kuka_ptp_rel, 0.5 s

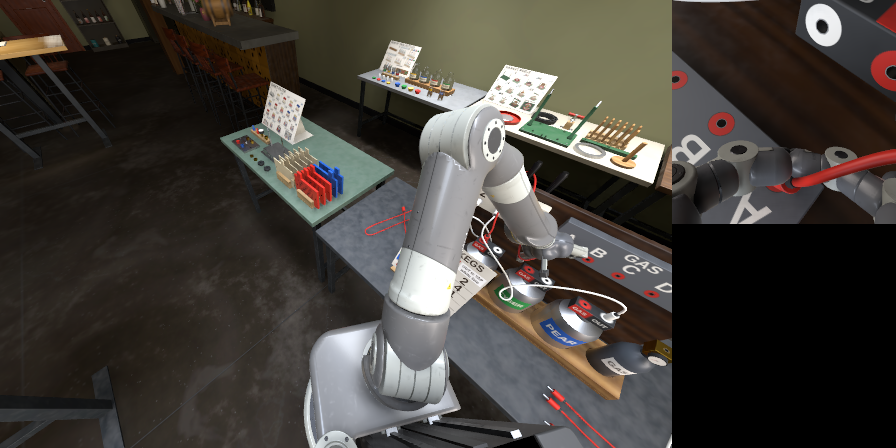R joints 20 40 -53 118 6 -10 -102, 256 -636 1046, -5 -79 -61, 63 45 -63, 0, tips 0 -6 152, 30 94 177, 0 12 156, -30 97 176. Torso joints 803. Base. Camera 13 146 1667, 63 -13 -77, -19 -98 0

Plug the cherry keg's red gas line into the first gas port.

PTP_REL {A1 -1.66, A2 -1.09, A3 -1.31, A4 2.55, A5 0.26, A6 -1.28, A7 0.21}
